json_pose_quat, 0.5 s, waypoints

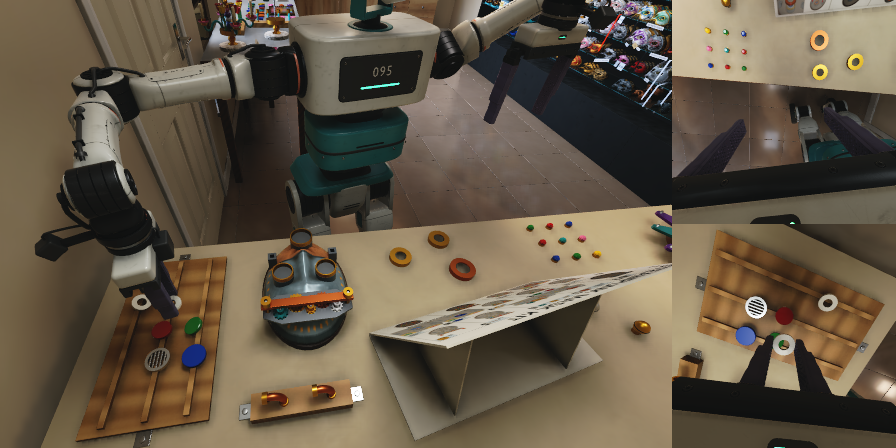R 399 -530 96, 0 -1 -100, -100 0 0, 35. L 330 240 314, 0 0 -100, 0 -100 0, 128. Base. Camera 791 -383 610, -65 29 -70, 38 93 4
{"right": {"position": [0.399, -0.530, 0.096], "rotation": [0.002, 0.707, -0.707, 0.004], "gripper": 0.035}, "left": {"position": [0.330, 0.240, 0.314], "rotation": [0.000, 1.000, 0.000, 0.000], "gripper": 0.128}, "base": [0.000, 0.000, 0.000]}

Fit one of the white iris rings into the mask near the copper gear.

{"right": {"position": [0.411, -0.366, 0.142], "rotation": [0.000, 0.887, -0.462, -0.001], "gripper": 0.029}, "left": {"position": [0.330, 0.241, 0.314]}}
